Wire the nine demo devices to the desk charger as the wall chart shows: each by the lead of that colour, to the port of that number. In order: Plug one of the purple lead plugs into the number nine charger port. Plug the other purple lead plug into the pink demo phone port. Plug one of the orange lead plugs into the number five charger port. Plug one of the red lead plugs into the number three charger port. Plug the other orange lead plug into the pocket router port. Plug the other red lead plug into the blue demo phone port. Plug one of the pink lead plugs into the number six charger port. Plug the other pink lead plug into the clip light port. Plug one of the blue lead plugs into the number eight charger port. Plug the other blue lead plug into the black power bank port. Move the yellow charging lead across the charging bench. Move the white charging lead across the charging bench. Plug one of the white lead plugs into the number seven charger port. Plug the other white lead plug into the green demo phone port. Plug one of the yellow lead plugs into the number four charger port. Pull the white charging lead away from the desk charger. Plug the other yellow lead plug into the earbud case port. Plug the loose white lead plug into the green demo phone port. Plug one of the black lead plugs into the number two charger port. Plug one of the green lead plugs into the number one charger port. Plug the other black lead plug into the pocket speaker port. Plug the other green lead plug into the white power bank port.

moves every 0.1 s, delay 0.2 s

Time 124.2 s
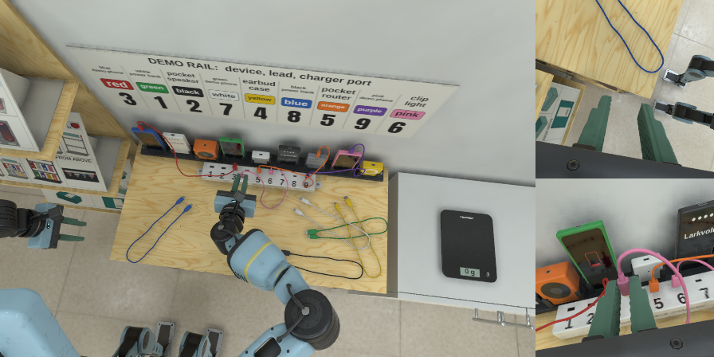C573 R481751326514541590599500484011e522691230 L369749284542591501501500400030e278674257

B500483501
B500480501
B500478500
B500475501
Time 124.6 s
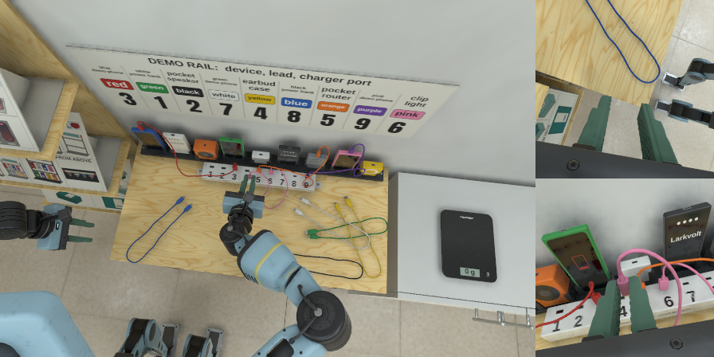C573 R488751325514541590599500485011e530691229 L376749283542591501502500400030e286674256

B500473501
B499471501
B499469501
B500467501
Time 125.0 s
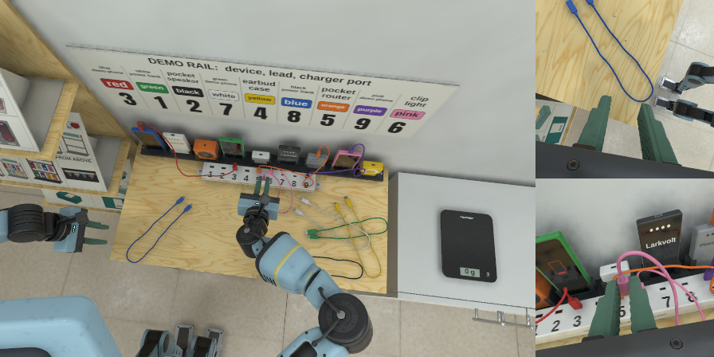C573 R500751324514541590599500485011e541691227 L388749281542591501502500400030e297674254

B500465501
B500464501
B500463501
B500463501
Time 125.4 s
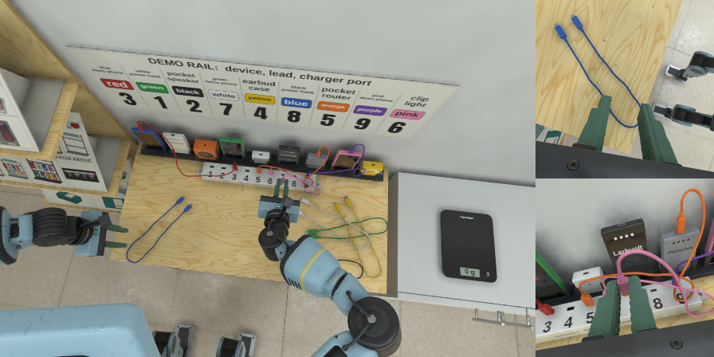C573 R512751322514541590599500485011e552691226 L401749279542591501502500400030e308674252

B500462502
B500462502
B500461501
B499462501
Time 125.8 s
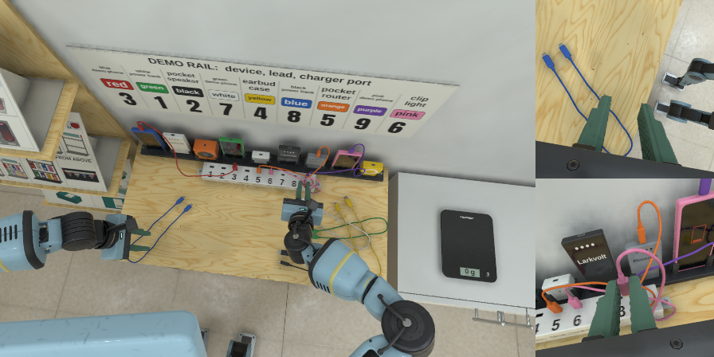C573 R530751320513541590599500486011e573691224 L419749276542591501503500400030e329674248

B499462501
B500463501
B500464501
B500465501
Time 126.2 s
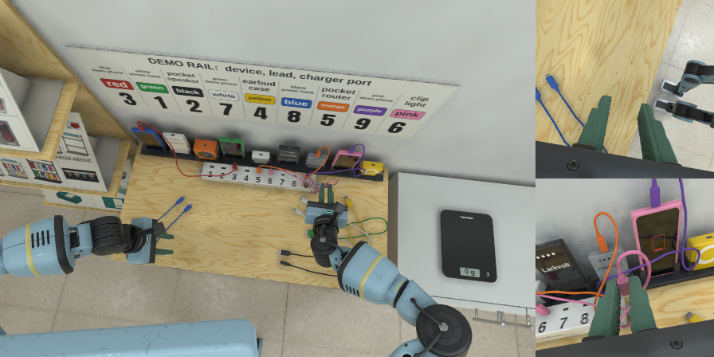C573 R545751318513541590599500486011e585691222 L434749274542591501503500400030e341674246

B500467501
B500469501
B500471501
B500472501
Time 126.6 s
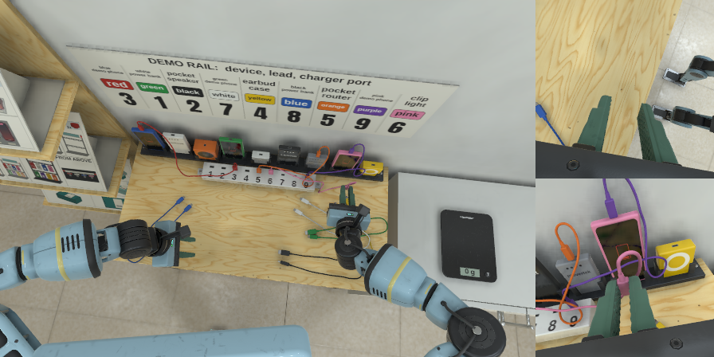C573 R560751316513541590599500486011e601691221 L448749272542591501503500400030e356674244

B500475501
B500477501
B500480501
B500483501
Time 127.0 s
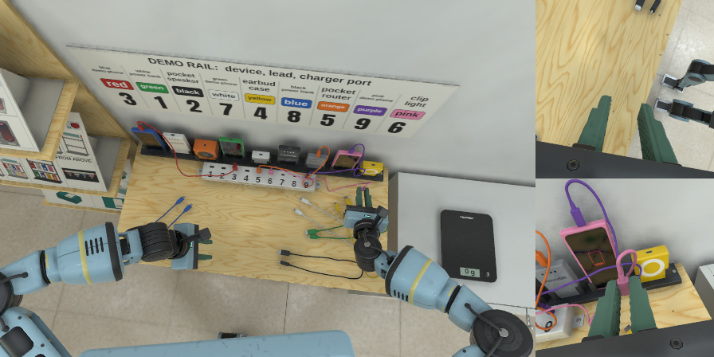C573 R571751315512541590599500487011e613691220 L460749271542591502503500400030e368674242

B500486500
B500489500
B500492500
B500495500
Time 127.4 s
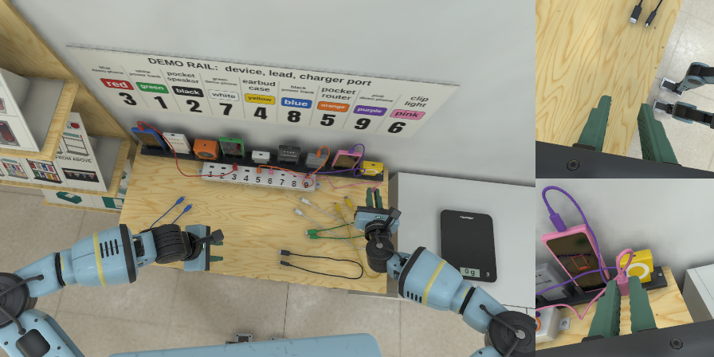C573 R578751315512541590599500487011e620691219 L467749270542591502504500400030e376674241

hold
hold
hold
R502496510
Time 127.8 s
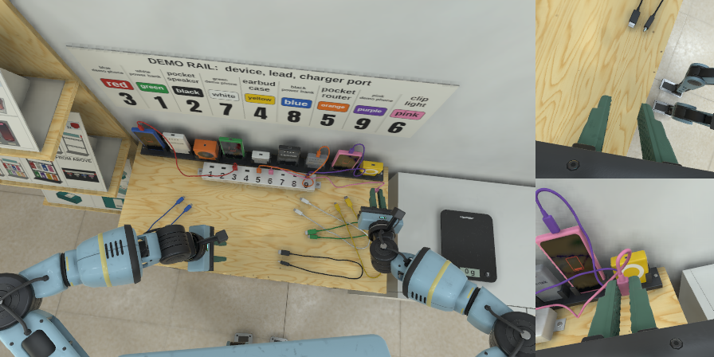C573 R579751314512541590599500487011e623691219 L469749269542591502504500400030e378674241

R504493519499500500500
R504497520
R502503516
R501504508
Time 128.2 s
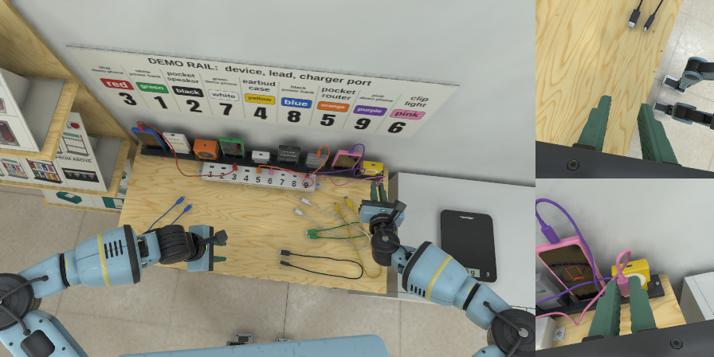C573 R580749320512542590599500487011e621690220 L468749269542591502504500400030e378674241

R501501502
hold
hold
R501502508
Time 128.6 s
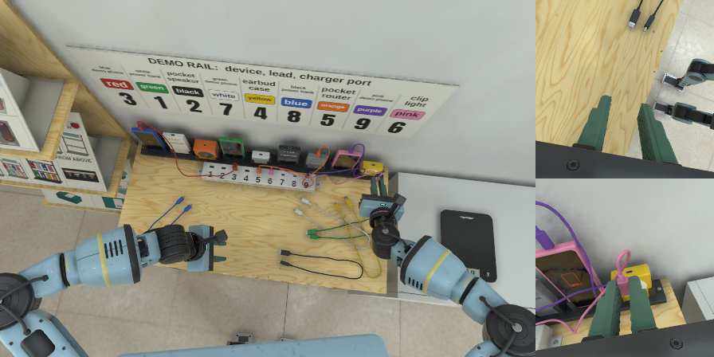C573 R581750323512542590599500487011e620691222 L468749269542591502504500400030e378674241

R502503516
R503504521
R504505523
R504507523
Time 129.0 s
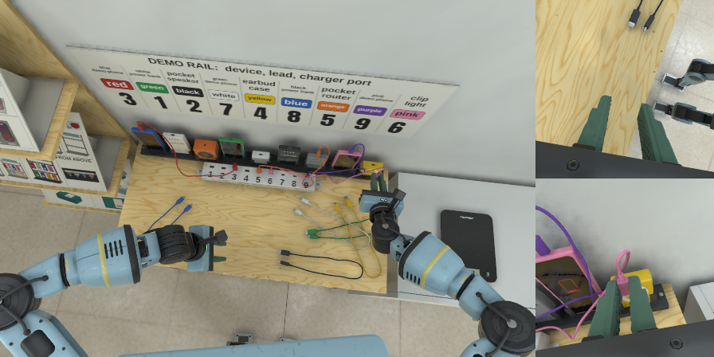C573 R582751329512542590599500487011e617692225 L468749269542591502504500400030e378674241

R504509521
R503510516
R502509509
R501508504
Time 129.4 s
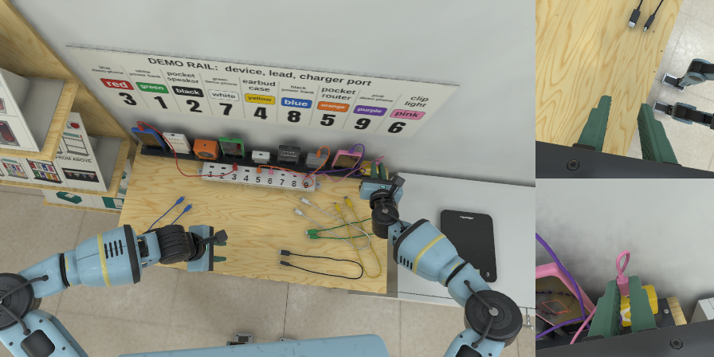C573 R583754337512542590599500487011e613695229 L468749269542591502504500400030e378674241

R500505502
R500503501
hold
hold
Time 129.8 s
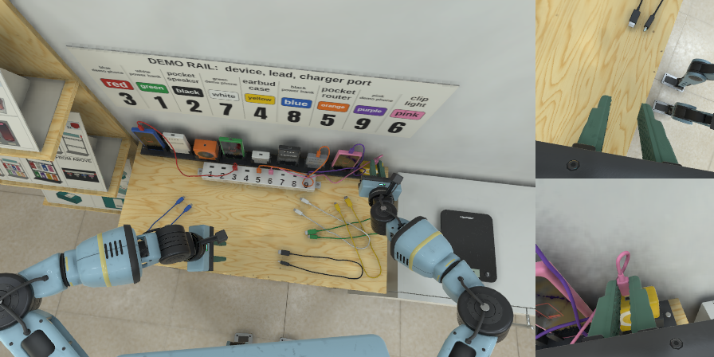C573 R584757339512542590599500487011e611697231 L468749269542591502504500400030e378674241

hold
R500501500
R500504500
R499506500
R499505500
R500505500
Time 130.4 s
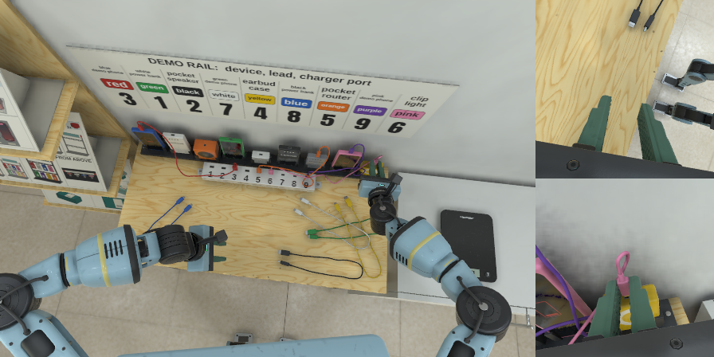C573 R584759339512542590599500487011e610698231 L468749269542591502504500400030e378674241

R500506500
R500508500
R500509500
R500510500
